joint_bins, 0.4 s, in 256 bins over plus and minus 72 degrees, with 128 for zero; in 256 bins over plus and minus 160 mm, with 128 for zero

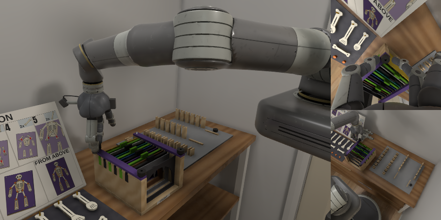R joints -80 82 -76 84 52 90 12, 557 394 156, 2 -2 -100, 76 -64 3, 32, tips 0 -28 176, 30 125 157, 0 26 178, -30 124 158. Torso joints 884. Base. Camera -159 740 559, 70 -62 -35, -65 -76 4

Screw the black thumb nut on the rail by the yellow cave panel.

131 118 139 130 124 115 69 53 128 128 128 128 128 128 128 128 128 128 128 128 128 128 128 128
